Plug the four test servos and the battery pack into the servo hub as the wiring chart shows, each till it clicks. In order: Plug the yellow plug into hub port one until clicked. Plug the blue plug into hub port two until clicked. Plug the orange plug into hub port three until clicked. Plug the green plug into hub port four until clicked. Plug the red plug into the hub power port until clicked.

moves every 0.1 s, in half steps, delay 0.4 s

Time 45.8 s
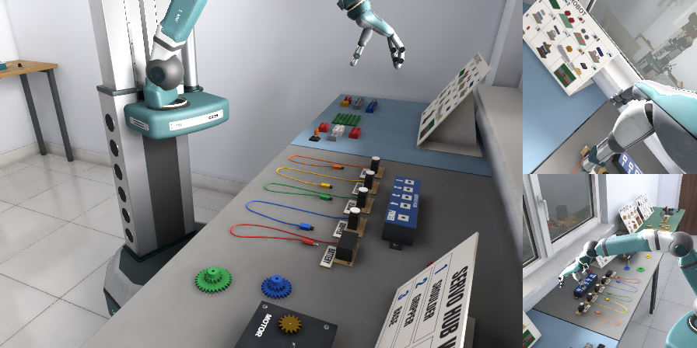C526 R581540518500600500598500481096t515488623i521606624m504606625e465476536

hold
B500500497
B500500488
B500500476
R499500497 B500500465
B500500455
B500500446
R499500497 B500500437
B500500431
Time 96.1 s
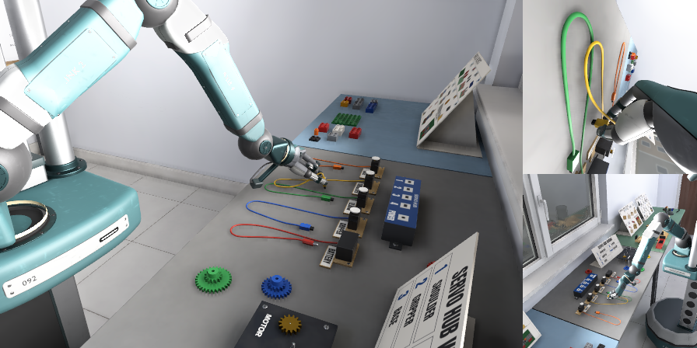C526 R541603463580559492510500599002t516534625i516558626m506544566e457497408

R580434484509522519500
R602468478508522515500
R613494473507522510500
R618502472507520510500
R609506472505518509500
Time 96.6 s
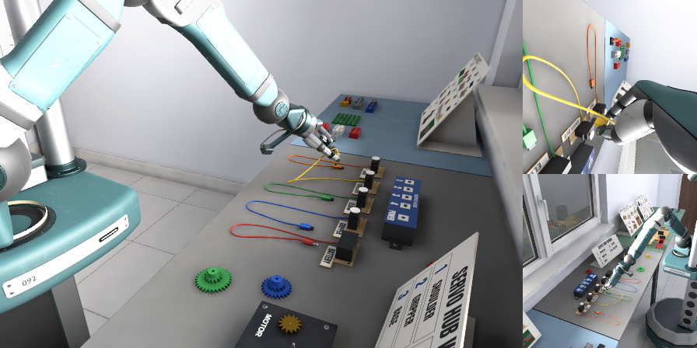C526 R550584462572568487522496598002t516535625i516558626m506545563e453490402

R596514475505516506500
R576520480504512502500
R553526484
R536526489500504497500
R525524491
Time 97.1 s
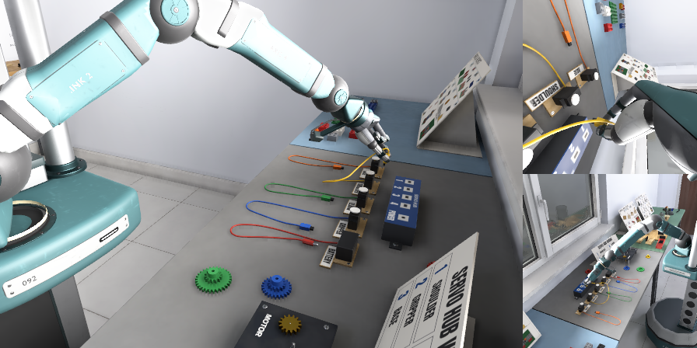C526 R579583454560577478540494591002t516535625i516558626m506545563e466503401

R516516494500502500500
hold
hold
hold
R500500500
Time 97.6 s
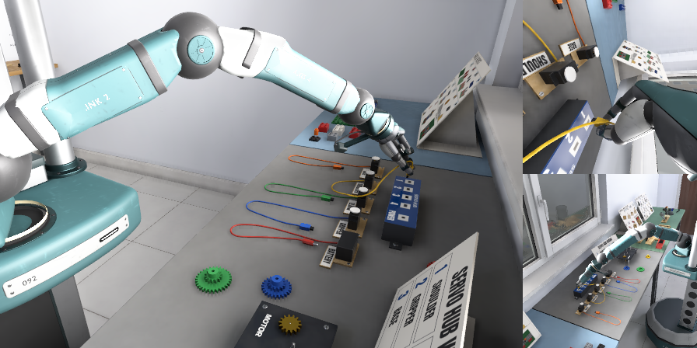C526 R590590451559577476545493589002t516535625i516558626m506545563e475516401

Rt500512497m500500499
R503504497499498499500
R504508496497498497500
R503508497497498497500
R501502499
hold
R500500500
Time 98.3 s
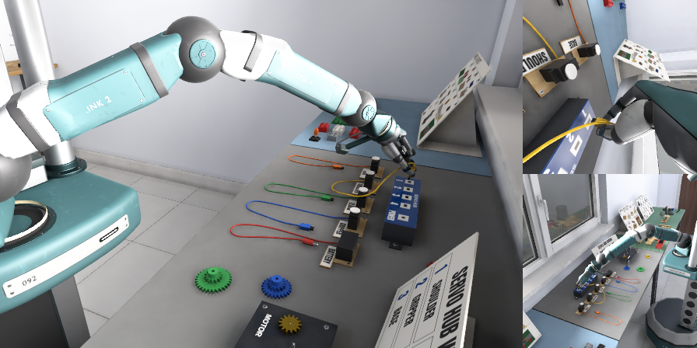C526 R591590451559577476545494589002t516535625i516558626m506545563e475517401

hold
hold
R500502500
R500504500
R500504500
R500504500
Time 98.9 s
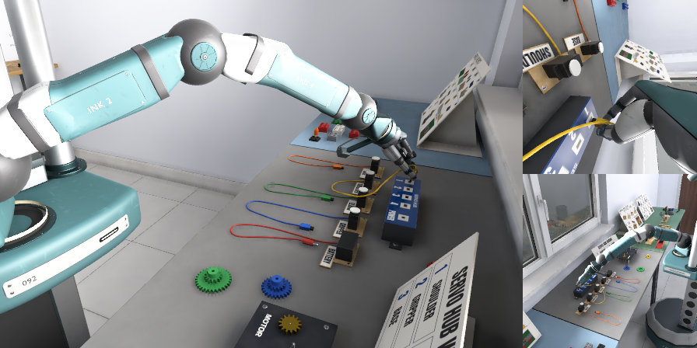C526 R592591450560576476544494590002t516535625i516558626m506545562e476518401

hold
R497506500
R496508501
R494508503
R494510503499500501500
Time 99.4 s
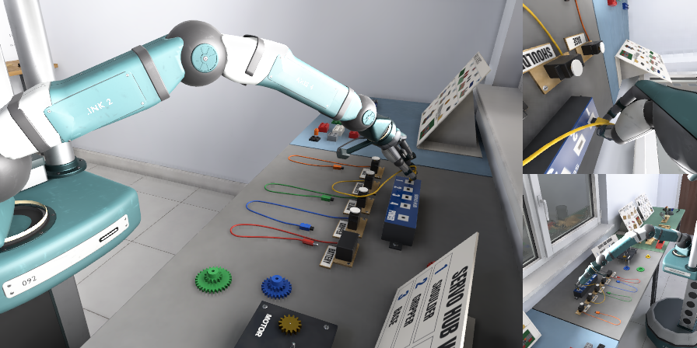C526 R592592450560576476544494590002t515535625i516559626m506545562e476519401

hold
hold
R500508500
hold
Rt504514496i503485495
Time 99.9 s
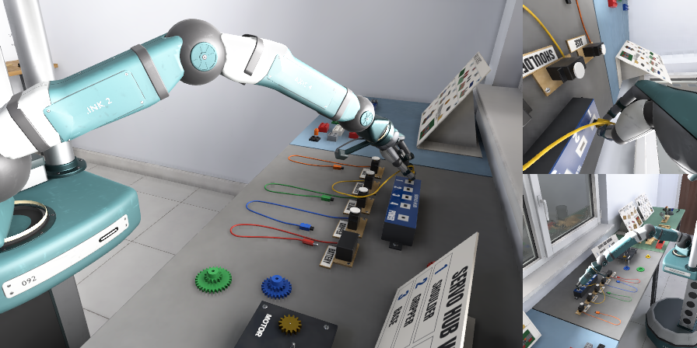C526 R591592451560576476543494590002t514535625i516559626m506545562e476518402

R497510500t504518494i503482493
R496512498i503481493
R496514498t504518493
R499516499
Rt505517494
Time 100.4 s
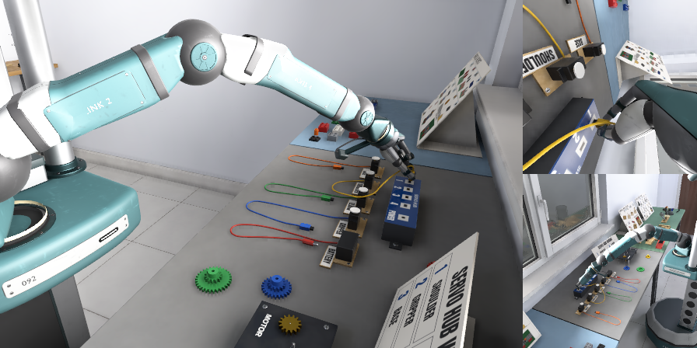C526 R591592451560576476543494590002t514535625i516559626m506545562e476518402

hold
hold
R496516496t506524490i505473487m500500501
R495522494t507527488i506470485
R495526491i506469485
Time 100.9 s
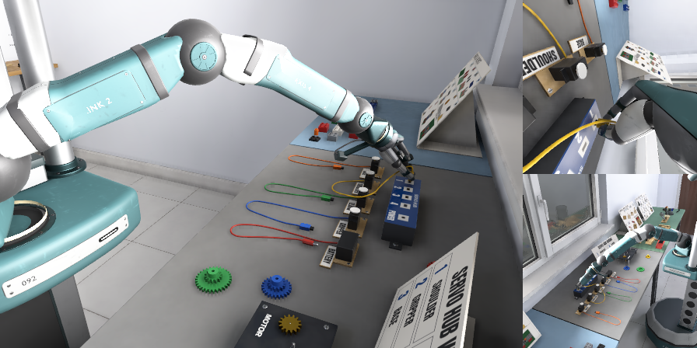C526 R591593451561576476543494590001t514536624i515559626m506545562e476518402

R495528491i506470486
Rm500500499
Rt504526488i506469485
hold
hold
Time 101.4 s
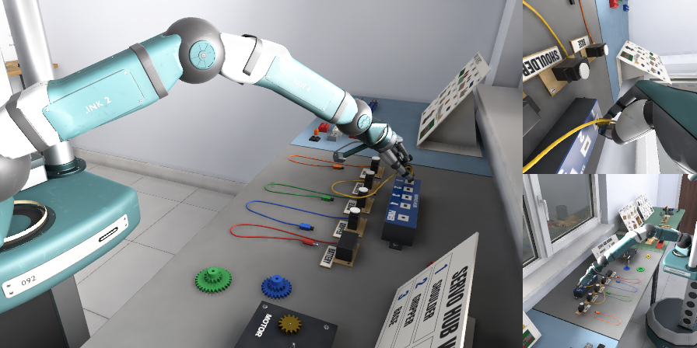C526 R590594450561575476543493590000t514538624i515560626m506545563e475518401

R500508500
R503498503498500504500
R503494503
R503494503
R501494501
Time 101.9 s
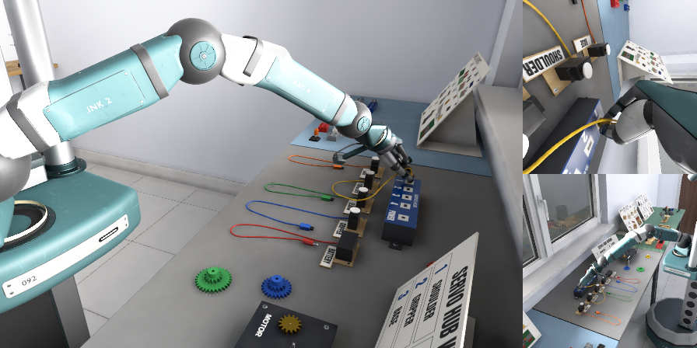C526 R590595450561576476543493590000t513539623i515561626m506545562e476518401

hold
R499502499
R499508499
R499508499
hold
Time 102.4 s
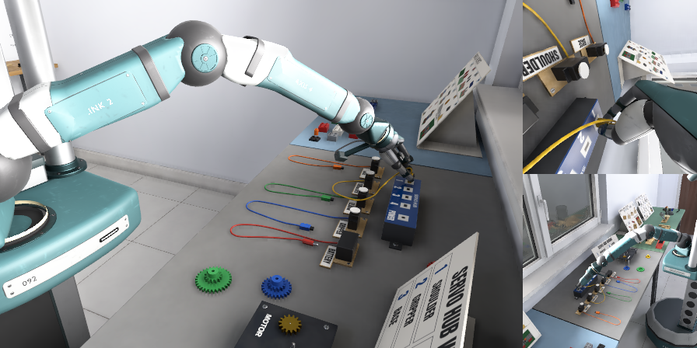C526 R591594451560577476544495590000t514537624i516560626m506545562e476519402

hold
R499502499t503514495i503484494
R500500500t501500500i500499500
R500500500t500498500i500502500
Rt500497500i499503500
R500500500
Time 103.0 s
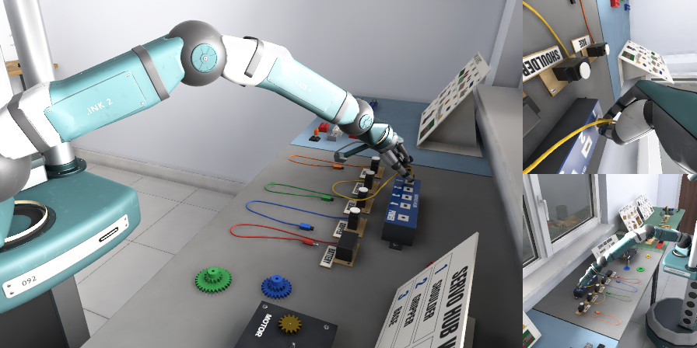C526 R591594451560576476544494590000t513538623i516560626m506545562e476519402

hold
R500498500t500495500i499505499m500500502
R500490500t501494500i500504499m500497504
R499478501m500497506
R493458501i500501500m500499505
R483444499t501498501m500500504
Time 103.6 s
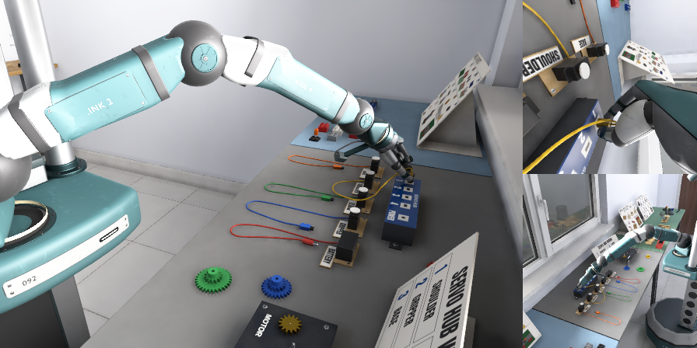C526 R591594451560576476544495590006t514534624i516563626m506545562e476519402

R456450484499498499500
R424470466497496497500i500499500m500500502
R403486453496496498500m500500502
R397500445496498498500m500500502
R397506442496498498500m500500502
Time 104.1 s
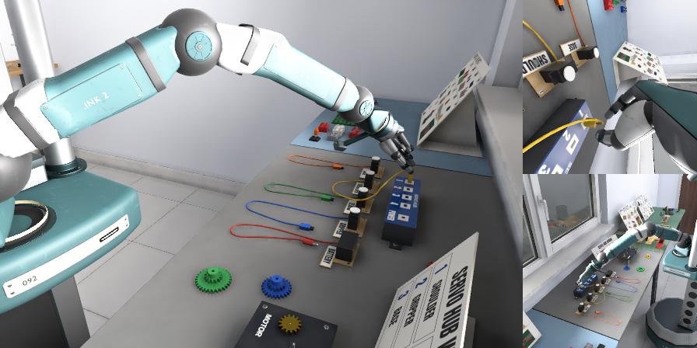C526 R589586451560576476543494590012t515528624i515567625m507543569e473513401

R397506442496498498500m500500502
R397506442496498498500m500500502
R397506442493498498500
R397506442493498498500m500501502
R397508442496498498500
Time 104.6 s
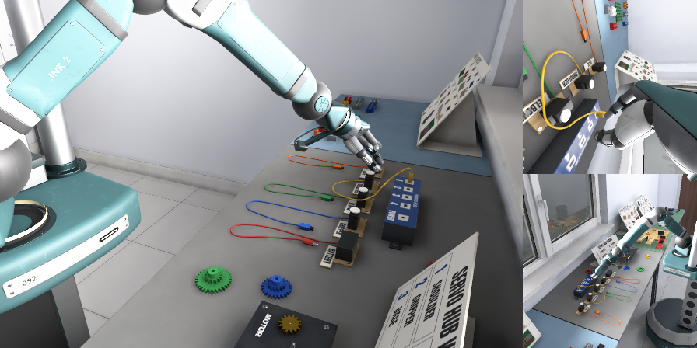C526 R564582439563574476540496591013t515527625i515567626m507543572e458490394

R405520446496498498500
R417534453496498498500
R448552469
R478566485
R495564494499500501500
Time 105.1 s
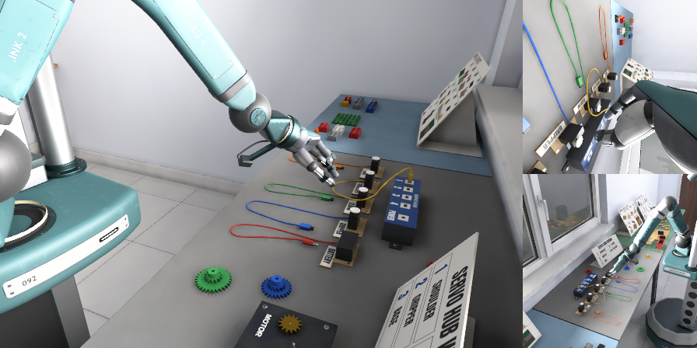C526 R536584424566571475538498593013t515527625i515567626m507543574e442477386

R499548499
R499526499
hold
hold
hold
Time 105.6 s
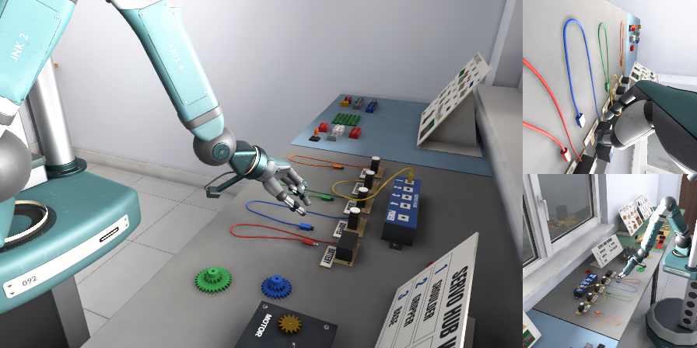C526 R524597417567569474537500593013t515527625i515567626m507544575e445479387

R497508500
R494516500
R496520498
R497520500
R500518500
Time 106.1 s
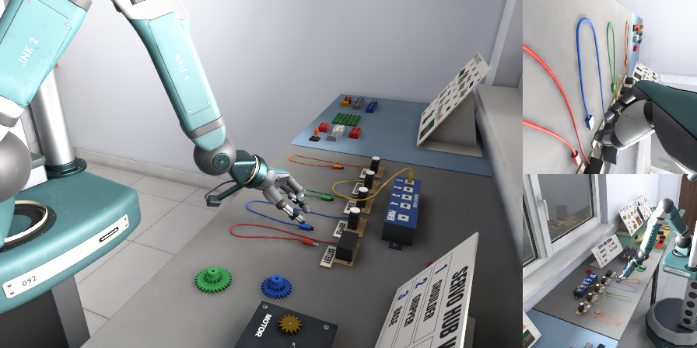C526 R524601417567569474537500593013t515527625i515567626m507544575e448481388

R500516500
R500512500
R499510499
hold
R500504500
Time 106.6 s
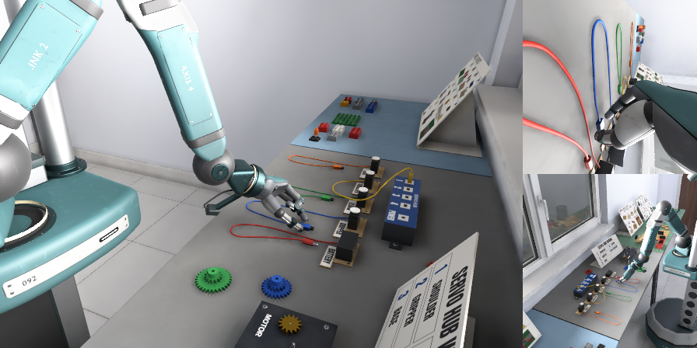C526 R523606417567569474537500593013t515527625i515567626m507544575e451484390

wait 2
Rt501506500i500495500
hold
Ri500494500
Rt501506500i501493500
Rt501506500i501492500
Ri501491499
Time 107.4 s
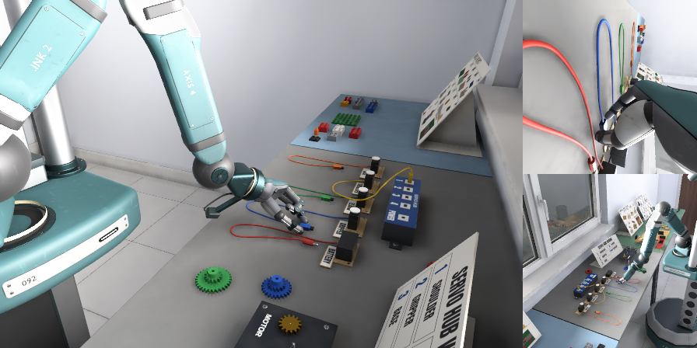C526 R523607417567569474537500593013t514527625i515566626m507544575e453485391

Rt501506500i502490499
Rt501504499i502491498m500500499
Rt501508497i502488496m500500498
Rt502512495i503485494m500500497
Rm500500497
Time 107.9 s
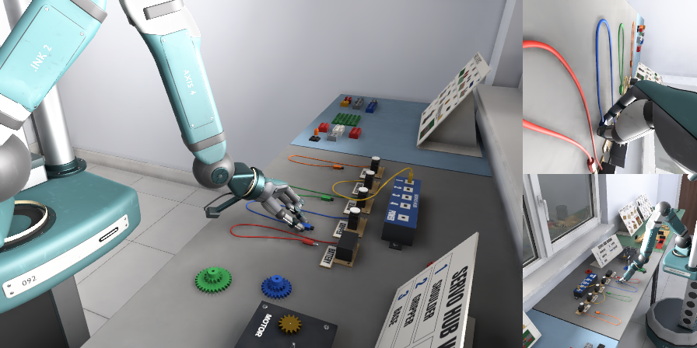C526 R523607417567569474537499593002t515535625i515562627m507544575e453485391

Rt501511496m500500497
Rm500500497
Rm500500497
hold
R497504497m500500497
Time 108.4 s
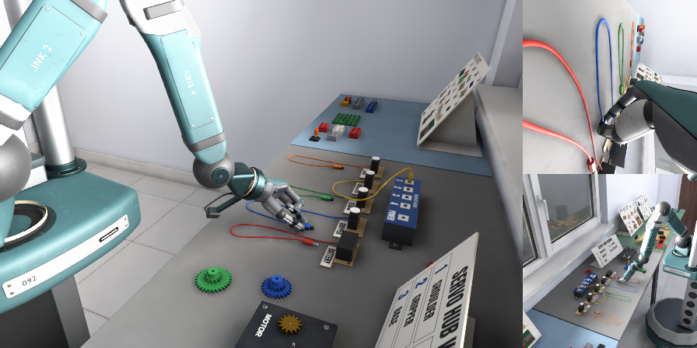C526 R523607417568569474537499593001t515537624i515560626m507544572e453485391

R497494497
R500478497
R507448496t501509497i501488496m500500497
R514422495500502500500t501506499i500491498
R535414488506508500500t501505499i500492498
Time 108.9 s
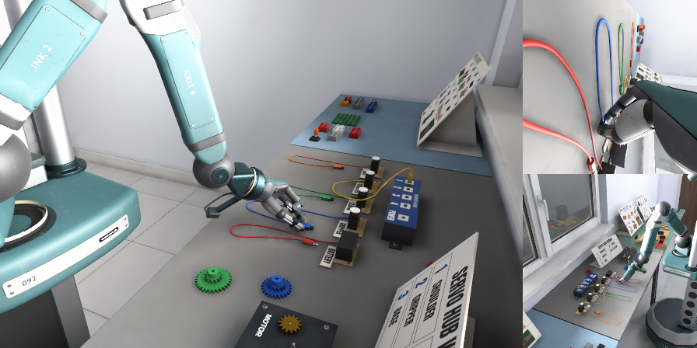C526 R523607417567569474537499593001t515536624i516560626m507544567e453485391

R558424480511516498500t501506498m500500501
R581454470519524497500t501508498i501493498
R598484463526530496500
R608500459530530492500i501492498
R608506459529528490500t501510497i501491497
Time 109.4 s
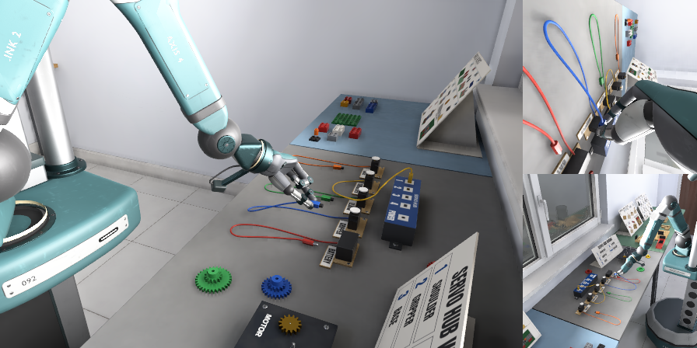C526 R528590415566570473541497591002t515534625i516559626m507544564e442477385

R595512465525524491500i502490497m500500499
R578518473520518493500t502511496i502488496m500501498
R553526487513510494500t502512496
R533532497t502513496i502487496
R518530502t501510497i502489496m500500499
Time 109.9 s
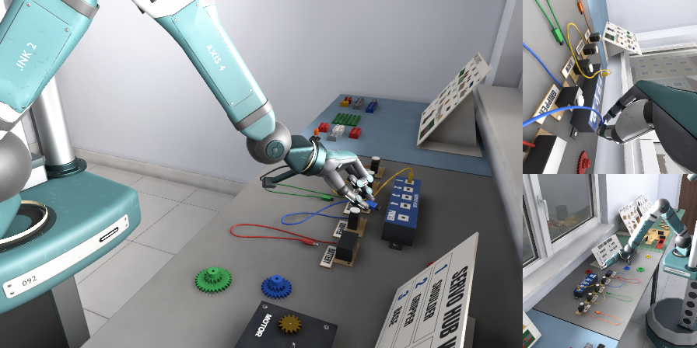C526 R555587406563573474562474574002t515535625i515559626m507544566e453483382

R511524503t501507498i501492498
R506514503t501506499i501493498m500499501
R501504501t501507498m500499502
hold
Rm499500502
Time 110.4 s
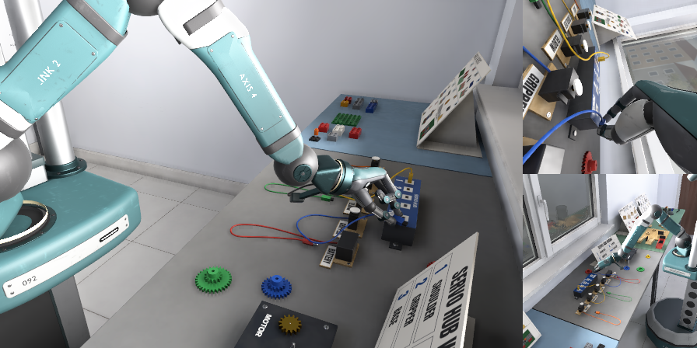C526 R566594404563573475565467568002t515535624i516559626m507545564e464492382

Rt501506498i501493498
R500502503i501494498m500500502
R500504503
R501506501t501506499
R501508501m500500501
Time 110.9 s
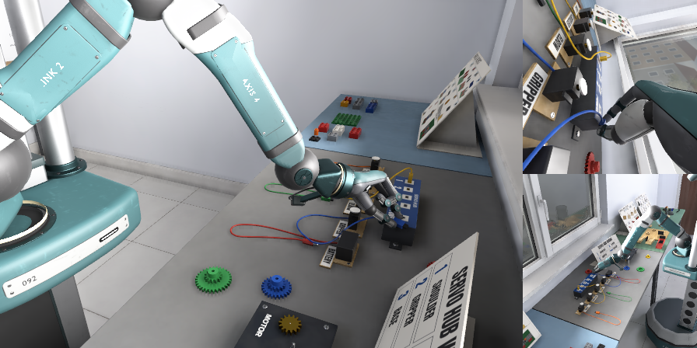C526 R567595404564573475565466568002t515535625i516559626m506544566e465493383

R501510504
R501512504
R501512504500500500500
R500510503
hold
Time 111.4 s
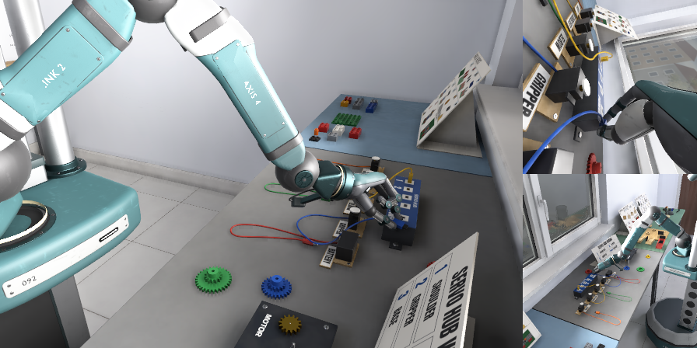C526 R567596405564573476565466568002t515535625i516559626m507544567e466494383

R501510501
hold
hold
R500504500
R499500499
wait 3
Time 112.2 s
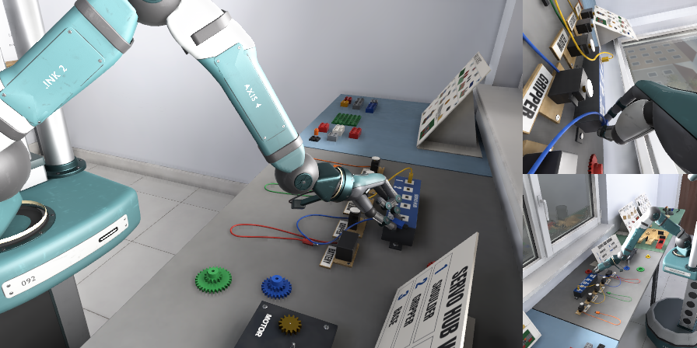C526 R567597405564573476564465568002t514534625i516559626m507544568e466495383

Rt504511497i501491498
R500500500t504515495i502487496m500500499
R500492497t504516494i502485495m500500497
R497484497498500504500
R497480511490496522500t502510497i501489497m500500497
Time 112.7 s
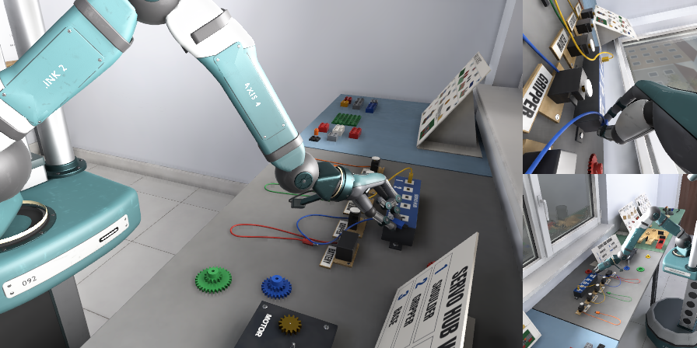C526 R567597405564573476565466568002t514535625i516559626m507544568e466495383

R496480528481490539500t501507498i501492498m500501498
R496482541476486548500
R495488548473484554500t501510497i502490497
R495492551473480557500t501511496i502488496
R495494551473480557500t501513496i502487496m500500499
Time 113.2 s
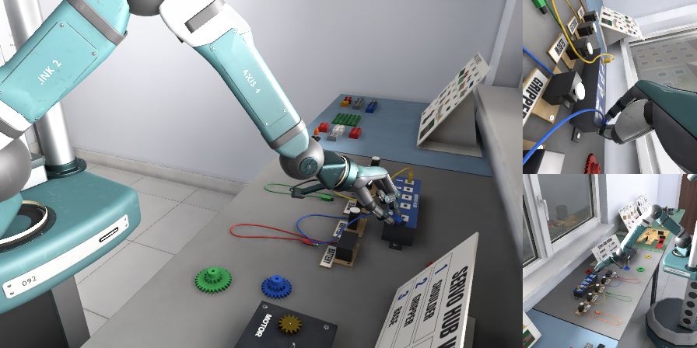C526 R566594407556578473566477571001t516536624i515560626m507544565e464492383

R495498551475480555500t501514495i502486495
R495502548476480551500t501516495i502485495
R500514533483486537500
R505526514490494522500t501515495
R510524502495498510500t501512496i502487496
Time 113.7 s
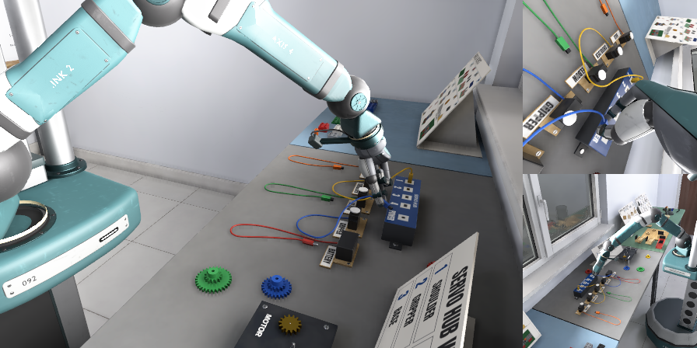C526 R564591419519589458551527581002t516535624i516559626m507545563e465496389

R513514496t501511497i502488496
R512502495502498493500t500507498i501492498
R509496495504494486500m500500501
R506492495507490475500t499508498
R502494493507488466500m500499502
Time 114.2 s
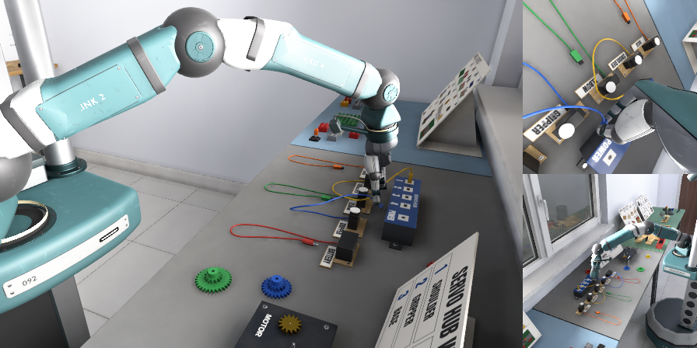C526 R564596424502586449535547581001t516536624i515559626m507545563e476514395

R498492491508488461500t500509497i502491497
R496494493508488461500t500508497
R497498494508490461500t500509497
R499498493508492461500t500508498i501492498
R500498492506492459500t501510497i501491497m500500499
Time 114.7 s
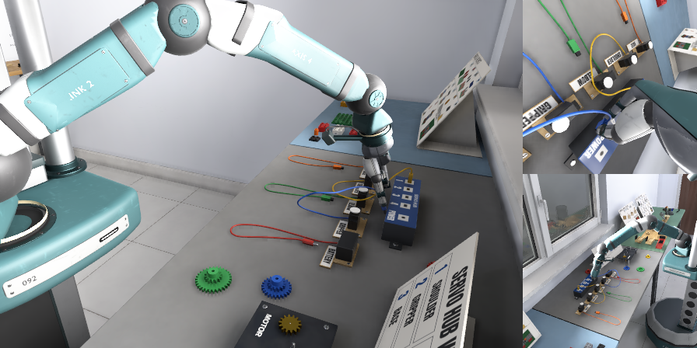C526 R567595423524586454537535586002t516535625i515560627m507545564e472506393

R500500492506494459500t500507498
R502502490508496461500t500508498i501490497
R503502489506496462500t500509497i501489496
R505504490504498469500t500511497i501488496m500501499
R507500493504500480500t501513496i502487495
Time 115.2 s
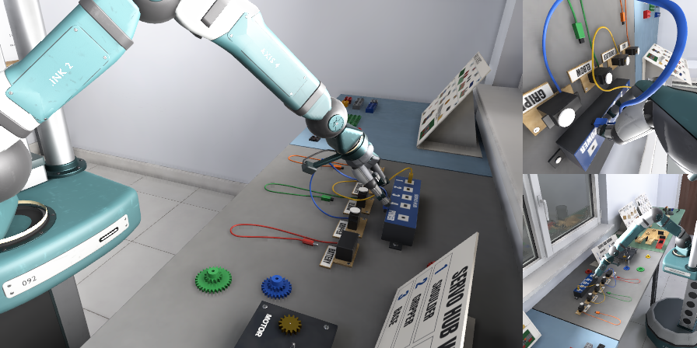C526 R568594421557573463539515591001t516535625i516559626m507544565e464495390

R503488497502500490500t501511497i502488497
R503476506500498497500t501513496i502487496
R521476529503498506500t501511497i502489497
R546486550506500513500t500508498i501492497
R556494562506500516500m500500501
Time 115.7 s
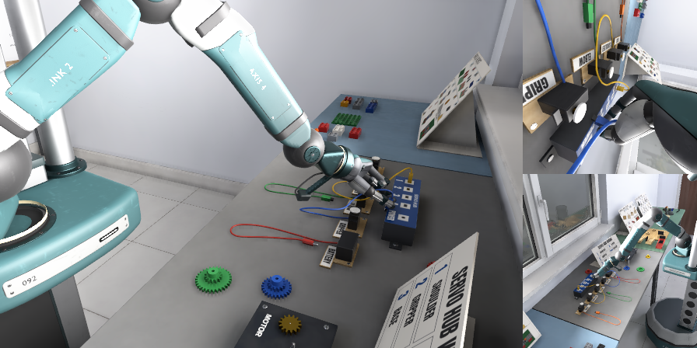C526 R569593419575557468540500592002t515534625i516558626m507545563e464495389

R558496567506500516500t500509497i501491497
R553498565506500513500t501511497i502490497
R545500559505502512500t501512496i502488496
R528504542504500507500t501513496i502487496m500500499
R511506525t501514496i502485495
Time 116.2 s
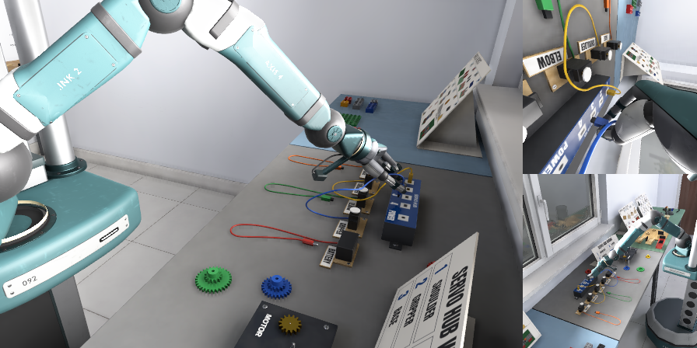C526 R579589430570565470539500592003t515534625i516558626m507545564e466498392

R502504511t501513496i502487495
Rt501509498i501491497
Rt501508498m500500501
Ri501492498
Rm500499502
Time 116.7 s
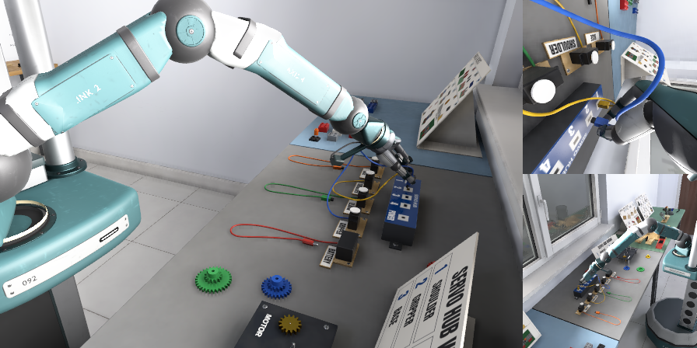C526 R587590441565571472540500592002t514535625i516558626m507545563e472509397

hold
hold
hold
hold
hold
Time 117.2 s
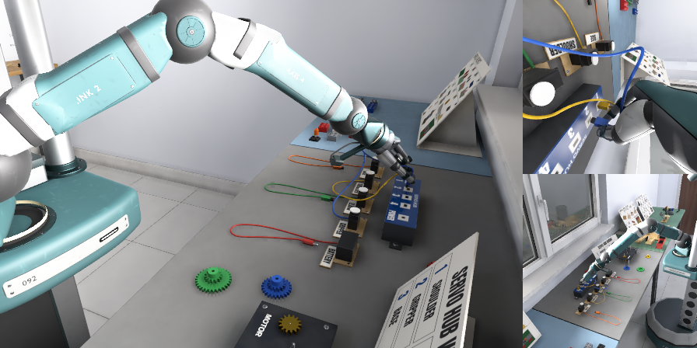C526 R587590442565570472540500592002t514534625i516558626m507544565e472509398

R503500497507504496500
R503502494515508492500
R505504493517510492500
R503504494517508492500
hold
R501500499503502497500
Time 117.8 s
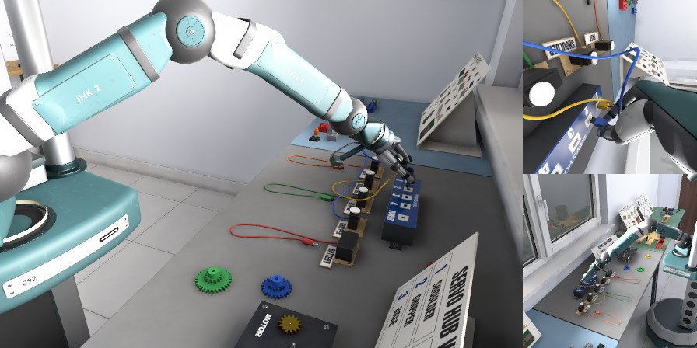C526 R587590442566570473541498591002t514534625i516558626m507544565e472509398

hold
R500500500
hold
R499500501
R499502501500500500500
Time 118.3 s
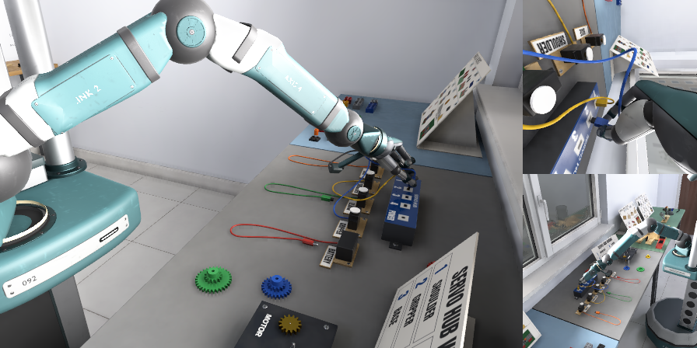C526 R588591441568570477545485588002t514534625i516558626m507544565e473509397

R497504500
R499504499
R500504500
hold
R497506503
R494508503t502510497i502490497
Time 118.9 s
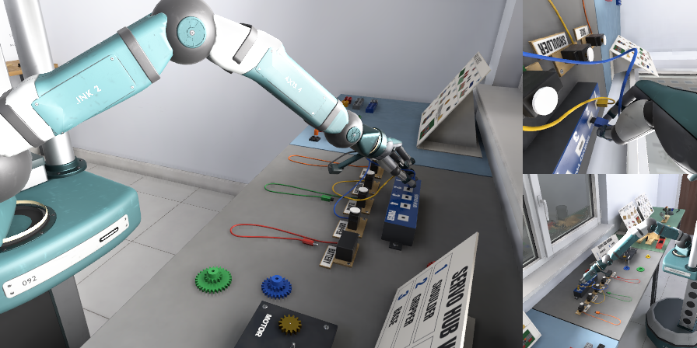C526 R588592441568570477545485588002t514534625i516558626m507544565e473509397

R493508504t502511497i502488496m499500499
R494508503t502513496i502487495
R496508501499500501500t503514496i502486495m500501498
Rt504515496i503485495
Rt504515495i503484494
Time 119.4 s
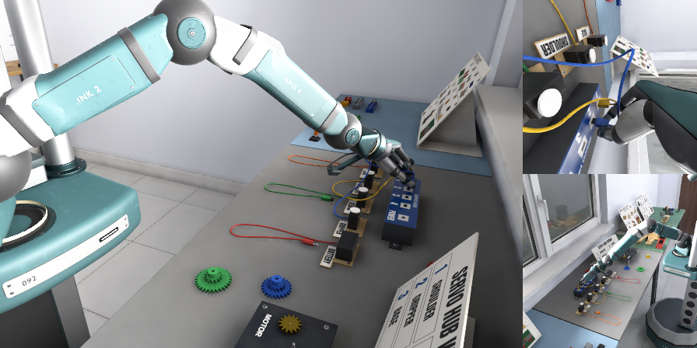C526 R588593441568569477545485588002t513534625i516559626m507544565e473510397

hold
hold
Rt504517494i503482493
R499510499t504518494i503480493
R497514497
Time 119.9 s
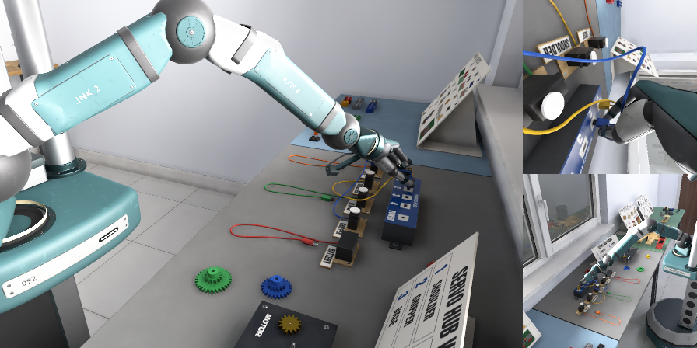C526 R587593441568569477545485588001t513536624i516559626m507545563e473509397

Ri503480492
Rt505518494
R499512499i504479492
hold
hold
